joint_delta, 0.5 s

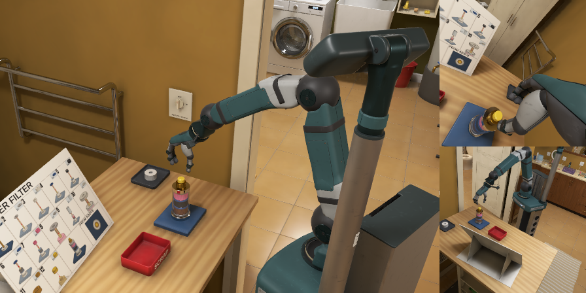R joints -7 12 114 18 0, 584 81 228, 0 0 -100, 99 12 0, 50, tips 15 14 125, 21 79 125, 4 79 125. Torso joints 662. Base. Camera -398 858 1020, 62 -60 -50, -67 -74 5

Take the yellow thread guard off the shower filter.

R500486486529500499t500500499i500500500m500500500 T480
